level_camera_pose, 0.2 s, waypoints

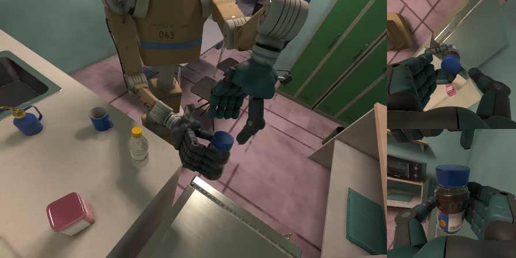R 155 508 301, 75 -3 -66, -65 -24 -72, 70, tips 0 -49 180, 43 47 184, 14 47 184, -14 47 184, -43 47 184. L 176 368 330, -8 96 -25, 27 -22 -94, 87, tips 0 58 180, 43 -55 184, 14 -55 184, -14 -55 184, -43 -55 184. Camera 1690, 13 78 62, 99 -16 0
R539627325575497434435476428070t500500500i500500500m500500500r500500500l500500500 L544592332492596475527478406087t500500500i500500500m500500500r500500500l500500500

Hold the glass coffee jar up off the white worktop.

R539627326575497434435476427055t500530493i500486498m500485498r500486498l500486498 L544592333492596474527477406088t500501500i500500499m500500499r500500499l500500499
